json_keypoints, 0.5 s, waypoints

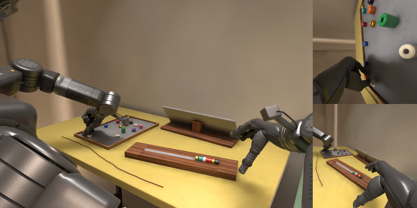R 545 -292 134, 1 58 -81, 81 47 35, 96, tips 15 -12 123, 21 106 124, 4 106 125, -13 107 122, -28 104 102. L 547 366 21, -48 48 -74, -71 -71 0, 5, tips 15 -33 125, 15 -64 126, 7 -43 74, -10 -40 66, -21 -39 59. Base. Camera -7 -450 407, 76 59 -27, 61 -79 0
{"right": {"points": [544.5, -361.9, 232.1, 498.5, -319.7, 114.3, 592.5, -264.8, 154.4], "thumb": [15.0, -12.1, 123.1], "index": [21.1, 105.7, 124.2], "middle": [4.0, 106.3, 125.3], "ring": [-12.5, 106.7, 121.6], "little": [-28.1, 104.4, 102.2]}, "left": {"points": [604.2, 308.6, 108.9, 537.8, 357.2, 20.7, 555.6, 375.0, 20.7], "thumb": [15.0, -33.3, 124.9], "index": [15.4, -63.6, 125.6], "middle": [6.6, -43.3, 73.9], "ring": [-10.3, -40.1, 65.7], "little": [-21.3, -39.2, 59.4]}, "base": [0.0, 0.0, 0.000]}

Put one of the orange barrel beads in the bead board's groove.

{"right": {"points": [545.0, -362.0, 231.7, 498.9, -319.8, 114.0, 592.9, -264.9, 154.0]}, "left": {"points": [605.6, 302.6, 138.4, 541.0, 353.0, 50.1, 555.1, 367.2, 50.1], "thumb": [15.0, -36.2, 124.7], "index": [15.5, -61.0, 125.3], "middle": [6.6, -43.5, 70.5], "ring": [-10.2, -41.1, 63.3], "little": [-21.3, -39.3, 57.4]}, "base": [0.4, 0.3, 0.000]}
